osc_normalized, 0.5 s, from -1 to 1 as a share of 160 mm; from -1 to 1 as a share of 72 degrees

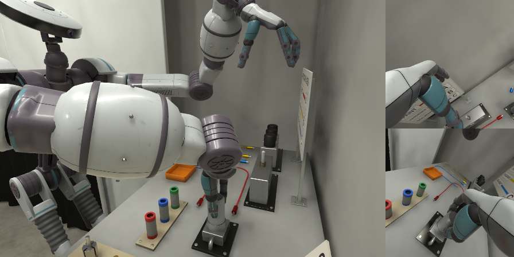R 750 -31 971, 1 1 -100, -25 97 1, 38, tips 22 33 153, 30 93 155, 6 90 154. L 819 204 1333, 0 0 -100, -100 0 0, 119, tips 22 14 152, 30 -130 154, 6 -130 154. Base. Camera 940 -489 1334, -46 84 -29, 88 47 -4

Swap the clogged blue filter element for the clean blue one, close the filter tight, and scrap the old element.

[-0.011, 0.027, 0.000, -0.005, 0.001, 0.306, 0.62, 0.000, 0.000, 0.000, 0.000, 0.000, 0.000, 0.000, 0.000, 0.000, 0.000, 0.000, 0.000, 0.000, 0.000, 0.000, -1.00, 0.000, 0.000, 0.000, 0.000, 0.000, 0.000, 0.000, 0.000, 0.000, 0.000, 0.000, 0.000]
